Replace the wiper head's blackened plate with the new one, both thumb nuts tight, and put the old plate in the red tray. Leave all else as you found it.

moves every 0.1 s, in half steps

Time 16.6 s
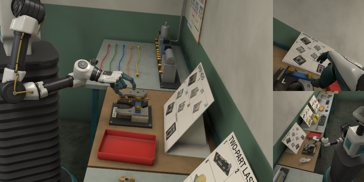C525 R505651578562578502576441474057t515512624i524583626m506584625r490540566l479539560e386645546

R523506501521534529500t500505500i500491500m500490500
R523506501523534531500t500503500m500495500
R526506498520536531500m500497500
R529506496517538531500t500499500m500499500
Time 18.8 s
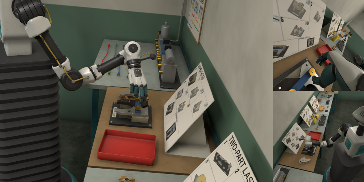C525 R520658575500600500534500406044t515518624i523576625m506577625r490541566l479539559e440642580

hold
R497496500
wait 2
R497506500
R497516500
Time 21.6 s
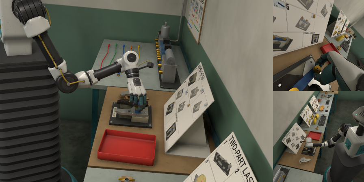C525 R519669575499600501549501413020t515528624i524564625m507564625r490540562l479540556e435644578

R497496500500390497500r500500497l500501498
R500496500501388499500i498486495r500500497l500500498
R500496500500388500500
R499496501501388499500r500501497l500501498
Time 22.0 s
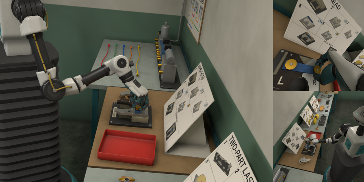C525 R520669574499600500596501473020t515528624i524564625m507563625r490540559l479540553e425646557

R499496501501390499500
R499496501501390499500
R499496501501394499500r500501499l500501499
R499496501503400500500
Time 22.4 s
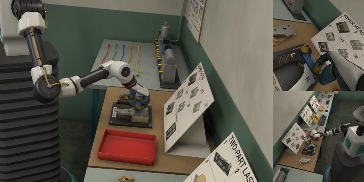C525 R520669574500600500588500548020t515529624i524564625m507564625r490541557l478542552e426633530

R499496501501406501500
R499496501501410501500m499488495r499501499
R499496501501412501500
R500496500503412500500
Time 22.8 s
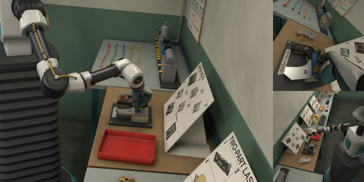C525 R520669574500600500542500591020t515529624i524564625m506564625r490542556l478542551e435623524

R499496501501406499500
R499496501500402500500
R499496501500396500500
R499496501500396500500
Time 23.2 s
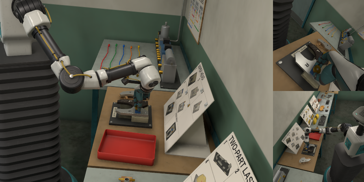C525 R520669574500600501484499599020t515529624i524564625m506564625r490542556l478542551e449624538

R499496501500422500500
R499496501499460501500
R497496500
hold
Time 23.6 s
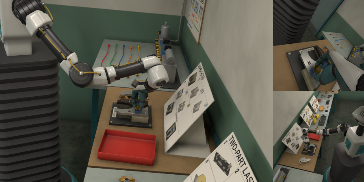C525 R520669575500600501450499586020t515529624i524564625m506563625r490542556l478542551e457623549

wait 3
R497496500
hold
hold
Rt501517495i498490497m500492497r500501500
R497496500500510500500t500504499i500498499m500498499r500501500
R497496500500546500500t500498500i500501500m500501500r500499500
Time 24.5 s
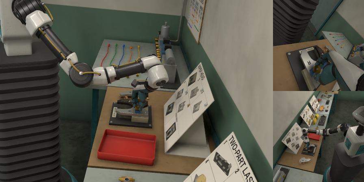C525 R520669575499600501452499588021t515528624i524565625m506564625r490542556l478542551e456624549

R499496499499584499500t500497500i500504500m500503500r500499500
R496496498500602500500t500494500i500506500m500507500r500499501l500500501
R494496500500606500500t501493500i499508500m500508500r500498503l501498503
R496496504501602499500t500495500i499505500m500507499r500499506l501497504
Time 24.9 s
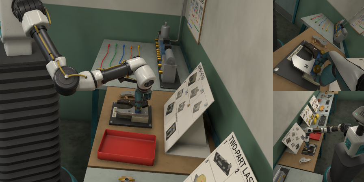C525 R520669574499600499514501599033t515523624i524571625m506571625r490541558l478541552e443624530

R497496506501596499500t500498500i499502500m500503500r500499504l500499504
R498496504501590499500m500499500r500500503l500500503
R498498504501588499500i500499500r500500502l500500503
R498498504500590500500m500499500r500500502
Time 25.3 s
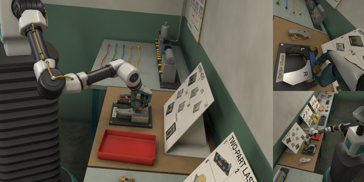C525 R519669574499600500565500576038t515520624i523573625m506573625r490540562l478540556e431625523

R498498504500596500500r500500502
R500498503499600499500r500500502l500500501
R500498503499606499500r500500502l501500501
R499498501499610501500
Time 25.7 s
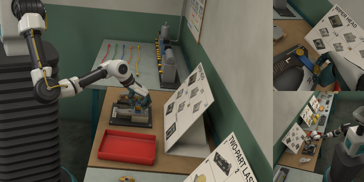C525 R519669574500600502600500509037t515520624i523573625m506573625r490540565l478539559e424639539

R500498503497612503500
R500500503497610503500l500500501
R498500504497610503500
R497498503497610503500t500503500i500497500m500497500
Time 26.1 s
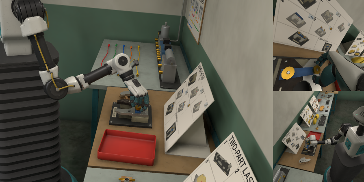C525 R519669574500600502583501444037t515520624i523573625m506573625r490540566l479539559e427647566

R498496504497612503500t500511500i500488500m500488500
R498498504497608503500
R497496503497578503500t500501500i500499500m500499500
Rt502504499i500502499m500502499r500500499l500500499
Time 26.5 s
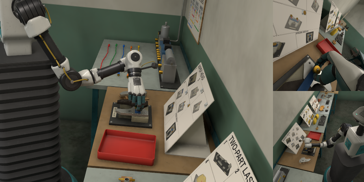C525 R520669574500600501517501402024t513526625i524565626m507565626r490540566l479539560e439642581

R497498503499476501500t503511497i499498498m499498497r500500497l500500497
R497498503500424500500t503516496i499494498m499495497l501500497
R496496498500396500500t503514496r500500497
R496496498501390499500t501515496i499492498m500494498r500500497l501501498
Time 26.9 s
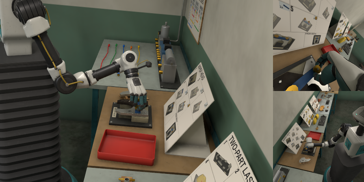C525 R519669575500600501554501416022t515528624i523566625m506565624r490540563l479539557e432646575

R499496499501388499500m500494499l501500498
R500496500500388500500t499514496r500500497l500500498
R499496501499388499500r500500497l500500498
R499496501501388499500l500500498
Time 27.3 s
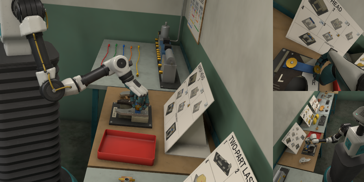C525 R519669574500600500598500478021t516528624i523565625m506564624r490540560l479540554e424645552

R499496501501388499500t498515496r500501498l500501498
R499496501503392500500
R499496501503398500500
R499496501501406501500r500501499l500501498
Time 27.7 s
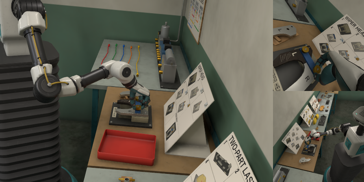C525 R519669574500600500585500552021t514529624i523565625m506564624r490541558l479541552e428630526

R499496501501410501500
R499496501501410501500
R500496500503410500500t500514496m501494498r499501499
R500496500503408500500
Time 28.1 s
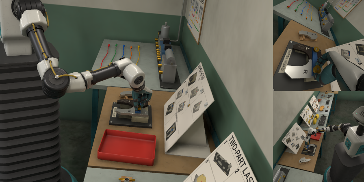C525 R519669574500600500546500589021t513529624i523565625m505565625r490541557l478542551e437623525

R499496501500402500500
R499496501500396500500
R499496501500392500500
R497496503501412501500t500507498i500496499m500497499
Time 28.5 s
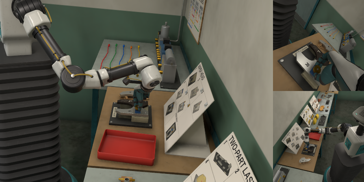C525 R520669574501600501469499595021t513529624i523565625m507565625r490542556l478542551e452624542

Rt500499500i500499500m500499500
R496496501499512501500t500498500i500502500m500502500
R496496498497566500500t500497500i500505500m500505500
R496496498499596501500t500495500i500507500m500508500r500499502l500499501
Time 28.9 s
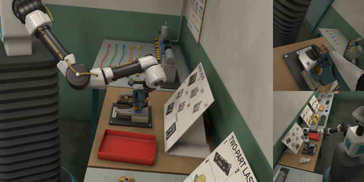C525 R520669574500600500469500595026t513526624i524567625m507567625r490542556l478542551e452624542

R496496498500606500500t501494500r501497503l501497503
R497496503500606500500t501496500r500499506l501498505
R498496504500598500500
R498496504503592500500r500500503
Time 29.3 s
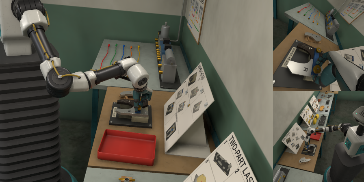C525 R519668574499600499538501592037t514521624i524573625m507573625r490540562l479539555e438623525

R498498504501590499500r500500502l500501503
R498498504501588499500r500500502
R500498503499590499500t501500500r500500502l500500502
R500498503499598499500r500500502l500500501
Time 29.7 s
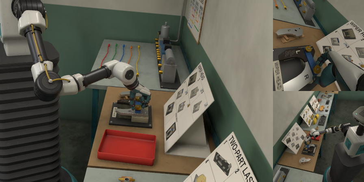C525 R519668574499600501585500552037t514520624i524573625m507573625r490540564l478540558e428629525

R500498503497606500500r500500502
R500498503499610501500l500500501
R500498503499612501500
R500498503499612501500
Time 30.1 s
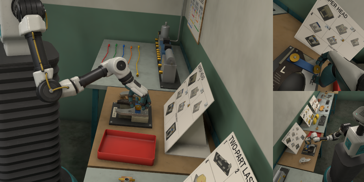C525 R519668574500600502598500479037t515520624i524573625m507573625r490540566l478540559e424644550

R500498503497610503500l501499501
R499498501497612503500
R499498501497610503500t500508500i500492500m500491500
R497498503497610503500t500511500i500489500m500489500
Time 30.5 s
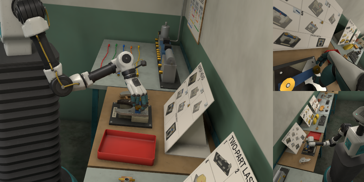C525 R519668574500600502555501416034t515522624i524571625m507571625r490540566l479539560e432646574

R498496504497596503500t500511500i500490500m500489500
R498496504497560503500t501501500i500502500m500502500l500500499
Rt503506498i499501499m499501499r500500498l500500498
Rt504513496i499498498m499497497r500500497l500500497
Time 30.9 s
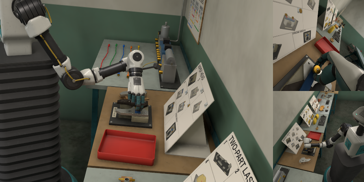C525 R519669574500600501513501401025t513526625i524566625m507566625r490540566l479539560e440641582

R497496500t502514496i499495499r500500497l501500497
R497496500500500500500t502516496i499493499m500493498r500500497
Rr500500497l501501497
R497494500500498500500i499493498r500500497
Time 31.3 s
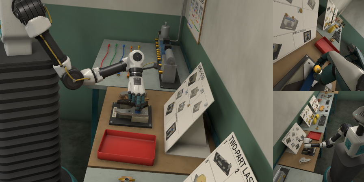C525 R520669575500600501513501401022t515528624i523565625m506565624r490540562l479539556e440641582

R497496500500466500500m500493498r500500497l500500498
R497496500500424500500t501512497i500495499m500495499r500501497l500500498
R497496500500396500500i500496499m500496499l500500498
R497496500501388499500t501514496m500495498r500501498l500501498
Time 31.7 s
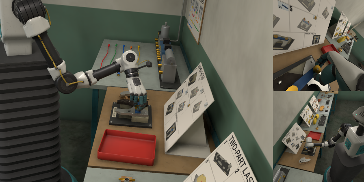C525 R519669575499600501553501415022t515527624i524565625m506565625r490540558l479540553e432646575

R499496499501386499500t500516496i499494498m500494498r500501498
R499496499500386497500i499493498l500501499
R499496501500386497500r499501499l500501499
R499496501501386499500t500517495r499501499
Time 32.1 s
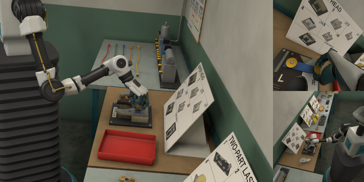C525 R519669574500600500598500479022t515527624i524565625m506564625r490541557l478541551e424645551

R499496501500390500500
R499496501503392500500
R499496501503398500500
R499496501503404500500
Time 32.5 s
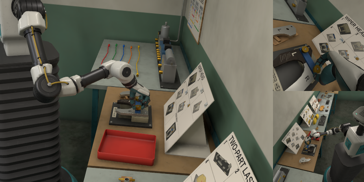C525 R519668574500600500586500552022t515528624i524565625m506565625r490542556l478541551e428629526

R498496504503408500500t499515496r500501500
R499496501501410501500
R499496501500410500500
R499496501500408500500
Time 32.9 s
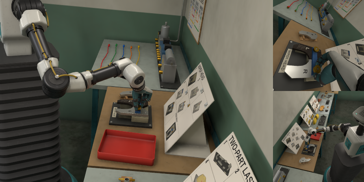C525 R519668574500600500545500589022t514529624i524565625m506566625r490543556l478541551e437623525

R499496501503402500500t501514496m500493497
R499496501501398501500t501510498i499494499m500494498l500501500
R499496501500392500500t501509498i499495499m500495498
R497496503500412500500t500505499i499497499m500497499
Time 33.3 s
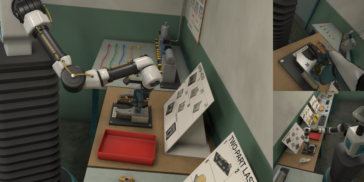C525 R520668574500600501469499595022t514528624i524565625m507566625r490543556l478542551e452624542

Rt499500500i500500499m499500500l500499500
R496496501497512500500t499499500i500502500m500503500
R496496498497566500500t499497499i500505500m500505500
R496498498499598499500t500495499i500507500m500507500r500499502l501500501
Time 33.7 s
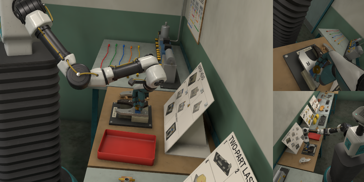C525 R520668575499600500468500595027t514525624i524567625m506568625r490543556l478541551e452624543

R496498498500608500500t501495500i500505500r500500504l501500503
R497496503500606500500r500499504l501499503
R498496504501596499500r500497504l501498505
R498496504501592499500r500498504l500499503
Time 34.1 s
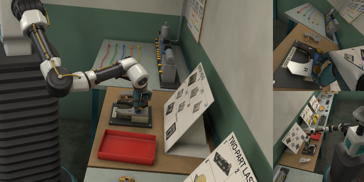C525 R519668574499600500539501592037t515520624i524572625m506573625r490541561l479540555e438623525

R500496503501590499500r500498504l500500503
R500496503499590499500r500500502l500500502
R500498503499592499500r500500502
R498498504499598499500l500500502
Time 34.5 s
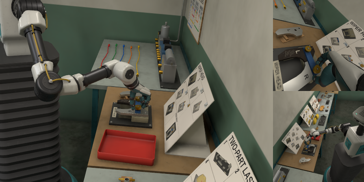C525 R519668574499600501586501551037t515520624i524572625m506573625r490540564l478540558e428629526

R500498503499602499500r500500502
R500496503499610499500l501500501
R500496503497610500500
R500498503497612503500
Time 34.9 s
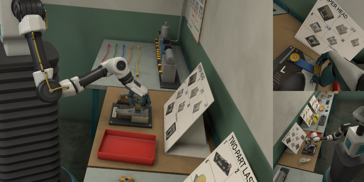C525 R519668574500600502598500480037t515520624i524572625m506573625r490540566l479540559e424644550

R500498503497612503500
R500498503496612501500
R499496501496612501500t500510500i500492500m500491500
R499496501497612500500t500512500i500489500m500489500
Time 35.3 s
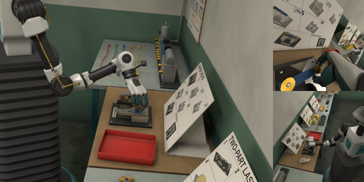C525 R519669574500600501555501417034t515522624i524571625m506571625r490540566l479540559e432646574

R499494501499596501500t500506500i500495500m500495500
R499494501499558501500t501504498i499501499m500501499r500501499
R499496501499506501500t503510497i499499499m500498498r500500497l500500498
R496496501500448500500t503515495i499495498m500494497
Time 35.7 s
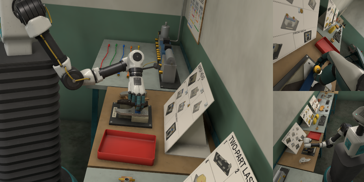C525 R520669575500600501517501401024t514527624i523566625m506567625r490540565l479540559e440642581

R496496498499408499500r500500497l500500497
R496494498499392499500t500514497i499493499m500493498r500500497
R499494499499388499500r500500497l501501498
R499494499501386499500t498514496r500500497l501501498
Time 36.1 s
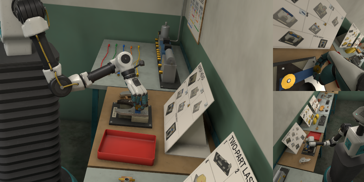C525 R519668575499600501576501435021t517529624i523565625m506565624r490540561l479540556e428647568

R499496499501386499500r500500497l500501498
R497496500500386497500t497515495l500500498
R497496500500390497500r500501497l500500498
R499496501501390499500
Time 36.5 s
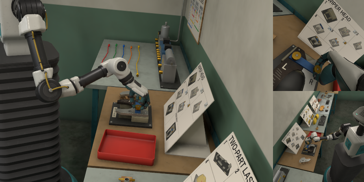C525 R519668575500600500600500507021t516529624i523565625m506565625r490540558l479541553e424640540

R499496501500392500500t497514496l500501498
R500496500501400499500
R500496500501406499500m500493497r500501499
R500496500503410500500
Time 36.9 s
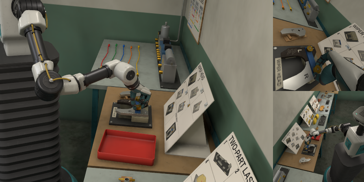C525 R519668574500600500571500570021t515529624i523565625m506566625r490541557l478542551e431625523

R500496500501410501500
R500496500500408500500r499502499
R500496500501404499500
R501496501501400499500
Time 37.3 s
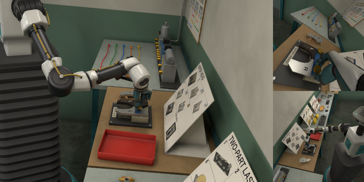C525 R519668574500600500515500599021t515529624i523565625m506566625r490543556l478542551e442623529

R501496501500392500500
R500494503500396500500
R498494504501428501500
hold
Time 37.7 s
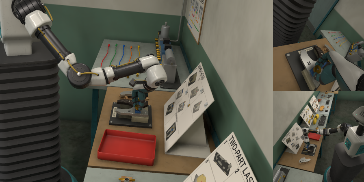C525 R519668574500600501452499588021t515529624i523565625m506566625r490543556l478542551e456624548

hold
hold
Rt499507498i500497499m500496499
R498496504500510500500t501500500i500501500m500499500
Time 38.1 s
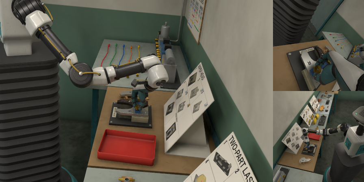C525 R519668574500600501450499586021t514529624i523565625m506566625r490543556l478542551e456623549

R499496501499550499500t500498500i500502500m500502500
R499496501499590499500t500497500i500505500m500505500
R496496498500606500500t500495500i500506500m500507500r500499502l500499502
R496496498501604501500t500494500i500506500m500505500r501497503l500500503
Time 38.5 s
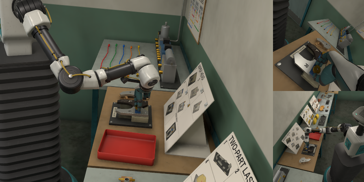C525 R520668574500600499498501600030t515525624i524570625m506571625r490543556l478541551e446624534

R496496501501600501500t500496500i500503500r500498506l500499503
R498496504501596499500r500499504l501497504
R498498504500592497500l501498504
R498498504500590497500r500500502
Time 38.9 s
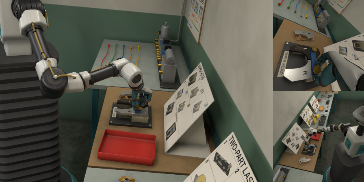C525 R519668574499600500561500579037t515521624i524573625m506573625r490540561l479539556e433623522

R498498504500590500500r500500502
R500498503500594500500r500500502l500500502
R500498500497600500500r500500502
R500498500497606500500r500500502
